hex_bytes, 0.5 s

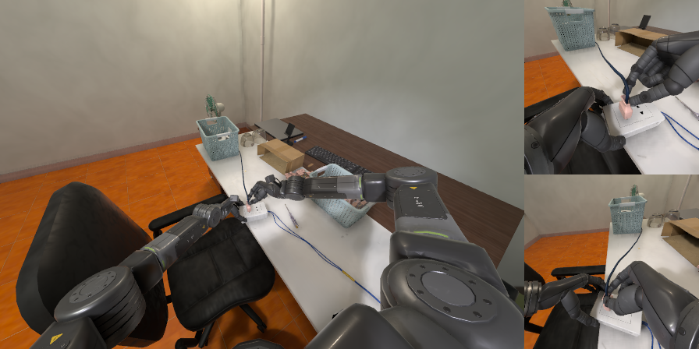R -39 549 508, -65 74 -17, -28 -2 96, 0, tips 15 36 125, 16 58 125, 6 44 74, -10 40 66, -22 39 60. L -72 615 496, 58 80 14, 24 0 -97, 65, tips 16 -8 124, 21 -88 125, 4 -88 125, -12 -85 122, -27 -84 109. Camera 646, 1 63 78, 100 -2 0

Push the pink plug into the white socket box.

7BB7F285D800800800FE98008008007FA7FC80F8008008008008008008008008008028067FC8008008007C2800800800800800800800800800800800800800800800
